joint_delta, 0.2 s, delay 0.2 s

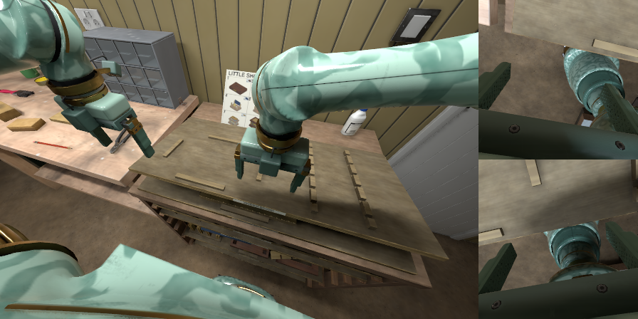R joints 116 9 -97 110 135 -96 127, 349 23 219, 0 0 -100, 0 -100 0, 110. L joints 157 82 -130 134 152 -123 94, 314 346 264, 0 0 -100, 0 -100 0, 110. Torso joints 332. Base. Head 17 50. Camera 142 24 524, 61 19 -77, 29 -96 0

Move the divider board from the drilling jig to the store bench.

R500503500503499501500500 L500497501502500502502500 B511542499
